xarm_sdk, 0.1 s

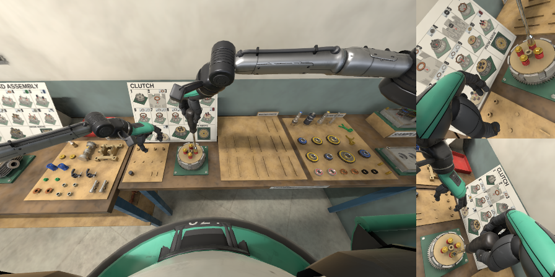R 426 32 276, -1 -1 -100, 75 66 -1, 22, tips 14 30 124, 21 67 125, 3 67 125, -13 61 122, -28 63 109. L 446 216 113, -2 0 -100, -80 60 1, 60, tips 15 -9 124, 23 -84 126, 6 -84 125, -10 -41 66, -21 -39 59. Base. Head -3 51. Camera 79 -4 595, 62 -3 -78, -5 -100 0
right.set_servo_cartesian([425.6, 31.8, 276.4, -179.1, 0.0, 131.4])
right.set_gripper_position(197)
right.move_thumb(14.2, 29.8, 123.7)
right.move_index(21.4, 66.8, 125.3)
right.move_middle(3.2, 67.3, 125.2)
right.move_ring(-12.7, 60.9, 121.5)
right.move_little(-28.0, 63.1, 109.4)
left.set_servo_cartesian([445.8, 216.0, 113.3, 179.4, -0.7, -126.8])
left.set_gripper_position(531)
left.move_thumb(14.9, -9.2, 124.4)
left.move_index(23.2, -84.3, 125.8)
left.move_middle(6.4, -84.1, 125.0)
left.move_ring(-9.6, -40.5, 65.6)
left.move_little(-21.5, -38.6, 59.4)
base.move(0.0, 0.0, 0.0)
head.move(-2.9, 50.9)

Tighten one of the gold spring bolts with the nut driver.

right.set_servo_cartesian([425.7, 32.5, 276.4, -179.3, 0.7, 104.2])
right.set_gripper_position(65)
right.move_thumb(18.9, 61.4, 110.2)
right.move_index(20.2, 46.0, 118.3)
right.move_middle(4.2, 54.6, 120.4)
right.move_ring(-12.7, 61.2, 121.5)
right.move_little(-27.9, 63.0, 109.5)
left.set_servo_cartesian([446.0, 216.0, 113.5, 179.4, -0.7, -126.8])
left.set_gripper_position(532)
left.move_thumb(15.0, -8.8, 124.3)
left.move_index(23.2, -84.4, 125.7)
left.move_middle(6.4, -83.9, 125.1)
left.move_ring(-9.6, -40.3, 65.8)
left.move_little(-21.4, -39.1, 59.2)
base.move(0.1, 0.1, 0.0)
head.move(-3.0, 50.8)
